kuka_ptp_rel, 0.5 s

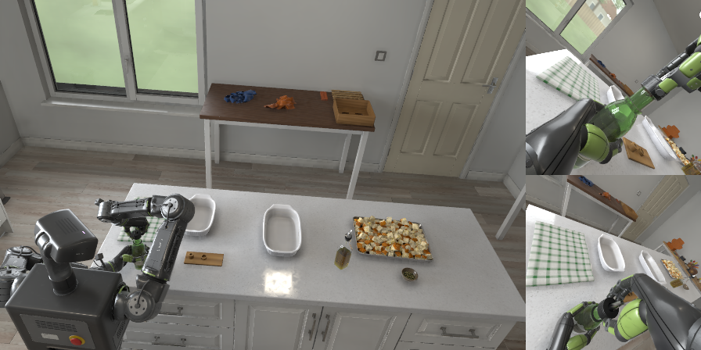R joints 128 14 -110 111 92 -90 126, 430 -46 194, 0 1 -100, 81 -59 0, 27, tips 14 25 124, 25 69 126, 6 66 125, -10 43 56, -22 41 51. L joints 58 33 -101 118 138 54 7, 434 -70 76, 26 -96 -8, -97 -26 -2, 17, tips 16 -33 122, 22 -70 124, 5 -60 124, -12 -66 121, -27 -81 108. Torso joints 448. Base. Camera -673 -598 1367, 81 4 -59, 9 -99 6

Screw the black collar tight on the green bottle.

R: PTP_REL {A1 -1.85, A2 -12.96, A3 -7.41, A4 -25.18, A5 27.49, A6 -14.20, A7 34.02}
R: GRIP(12.7)
R: SET_thumb({thumb_x -0.7, thumb_y -14.1, thumb_z 7.1})
R: SET_index({index_x 1.2, index_y 9.0, index_z 3.0})
R: SET_middle({middle_x 0.4, middle_y 7.2, middle_z 3.7})
L: PTP_REL {A1 0.03, A2 0.02, A3 0.00, A4 0.14, A5 0.06, A6 0.09, A7 -0.10}
L: GRIP(1.9)
